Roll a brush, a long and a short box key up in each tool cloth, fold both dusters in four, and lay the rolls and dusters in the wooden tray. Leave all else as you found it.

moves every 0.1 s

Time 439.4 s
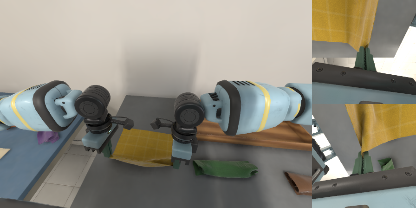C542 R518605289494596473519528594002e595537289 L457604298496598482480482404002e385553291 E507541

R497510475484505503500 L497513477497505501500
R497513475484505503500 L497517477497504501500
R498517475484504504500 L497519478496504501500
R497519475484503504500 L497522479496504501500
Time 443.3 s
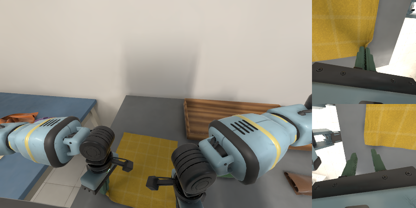C542 R520619263502598481484519597036e592545290 L455625277490595471470469410002e385566288 E507541

R493501500512489502500
R493501500512489502500
R494501500510491502500
R496501500507494501500
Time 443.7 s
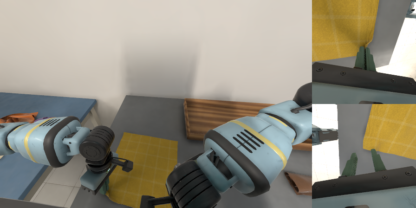C542 R517619263500600498469502595036e586541293 L455625277490595471470469410002e385566288 E507541

R498500500504497500500
hold
hold
R499503500500502501500
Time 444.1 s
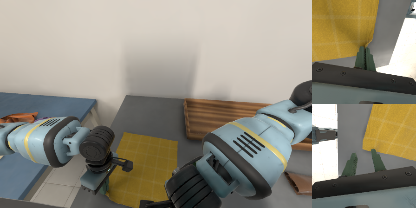C542 R516619263500600500468500595036e584541293 L455625277490595471470469410002e385566288 E507541

R498506500501505501500
R497509500503509501500
R496511499503511501500
R496514499502509501500
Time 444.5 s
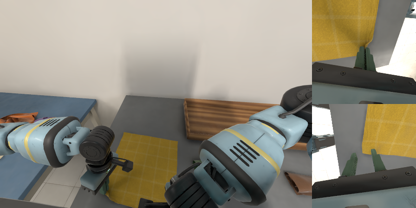C542 R515623263499600504481496598036e582545294 L455625277490595471470469410002e385566288 E507541

R497514500502506500500
R499512500
R500509500501501500500
R500505500
